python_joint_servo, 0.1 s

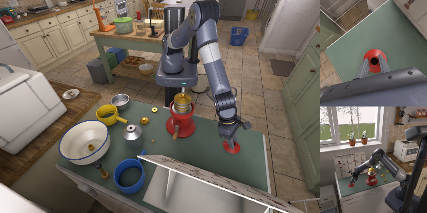R joints -27 59 73 27 27 130, 585 315 44, 25 35 -90, 82 -57 0, 30. Torso joints 580. Base. Camera 991 58 645, -71 -12 -69, -12 99 -5
arm.servo_j([-0.465, 1.037, 1.279, 0.467, 0.469, 2.264])
arm.gripper.move(0.030)
torso.move(0.580)
base.move(0.000, 0.000, 0.000)

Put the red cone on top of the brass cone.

arm.servo_j([-0.465, 1.027, 1.281, 0.460, 0.478, 2.272])
arm.gripper.move(0.000)
